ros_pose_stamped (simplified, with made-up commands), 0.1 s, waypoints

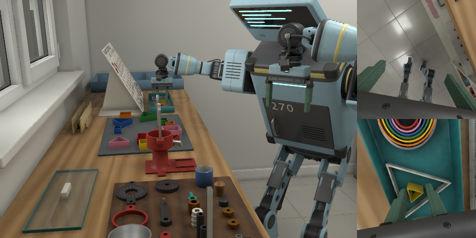R 34 -760 880, 1 0 -100, 71 -71 1, 34. L 421 99 1051, 0 0 -100, 0 -100 0, 110. Base. Camera 1476 542 1328, -74 -61 -28, -63 77 -2
right_pose: {position: {x: 0.0337, y: -0.7604, z: 0.8802}, orientation: {x: 0.924, y: 0.382, z: 0.003, w: 0.002}}
right_gripper: {position: 0.0344}
left_pose: {position: {x: 0.4209, y: 0.0989, z: 1.0508}, orientation: {x: 1.000, y: 0.001, z: 0.000, w: 0.000}}
left_gripper: {position: 0.1100}
base: {forward: 0.0000, left: 0.0000, turn_left: 0.000}

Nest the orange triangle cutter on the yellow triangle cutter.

right_pose: {position: {x: 0.0337, y: -0.7604, z: 0.8823}, orientation: {x: 0.926, y: 0.377, z: 0.002, w: 0.002}}
right_gripper: {position: 0.0336}
base: {forward: -0.0002, left: 0.0000, turn_left: 0.001}
